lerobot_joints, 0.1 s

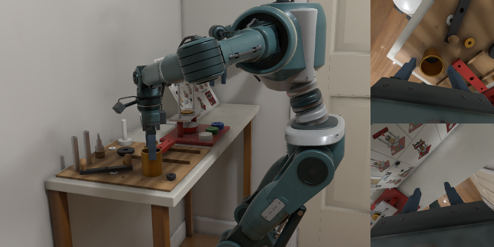R joints 105 85 -107 122 -90 87 -114, 348 -370 152, 0 0 -100, -48 -88 0, 59. L joints 78 82 -95 126 -101 77 -105, 332 340 78, 0 0 -100, 50 -86 0, 79. Torso joints 354. Base. Camera -170 1353 455, 35 -90 -26, -93 -36 -3
{"right_j1.pos": 104.6, "right_j2.pos": 84.8, "right_j3.pos": -107.2, "right_j4.pos": 122.4, "right_j5.pos": -90.4, "right_j6.pos": 86.9, "right_j7.pos": -113.9, "right_grip.pos": 54, "left_j1.pos": 78.2, "left_j2.pos": 81.9, "left_j3.pos": -95.0, "left_j4.pos": 125.7, "left_j5.pos": -101.3, "left_j6.pos": 77.5, "left_j7.pos": -104.6, "left_grip.pos": 72, "t1.pos": 353.9, "forward.pos": 0.0, "left.pos": 0.0, "turn_left.pos": 0.0}

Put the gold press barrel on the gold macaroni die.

{"right_j1.pos": 104.6, "right_j2.pos": 84.8, "right_j3.pos": -107.2, "right_j4.pos": 122.4, "right_j5.pos": -90.4, "right_j6.pos": 86.9, "right_j7.pos": -113.9, "right_grip.pos": 54, "left_j1.pos": 76.7, "left_j2.pos": 81.3, "left_j3.pos": -95.8, "left_j4.pos": 125.0, "left_j5.pos": -102.8, "left_j6.pos": 75.7, "left_j7.pos": -104.4, "left_grip.pos": 35, "t1.pos": 353.9, "forward.pos": 0.0, "left.pos": 0.2, "turn_left.pos": 0.0}
